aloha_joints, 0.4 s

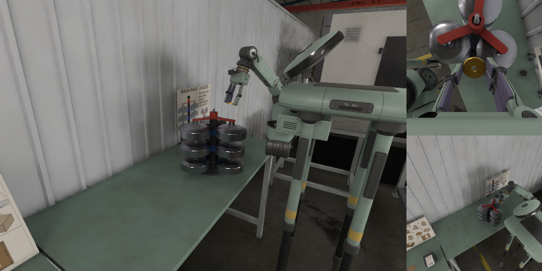R joints 80 114 -32 108 -36 108 -8, 485 -9 353, 14 32 -94, 94 -35 3, 46. Torso joints 601. Base. Camera 18 1050 568, 49 -81 -33, -85 -52 2
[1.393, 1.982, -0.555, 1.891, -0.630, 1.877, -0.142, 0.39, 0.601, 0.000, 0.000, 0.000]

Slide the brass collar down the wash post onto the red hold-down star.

[1.159, 2.092, -0.696, 1.798, -0.685, 1.836, -0.138, 0.28, 0.601, 0.000, 0.000, 0.000]
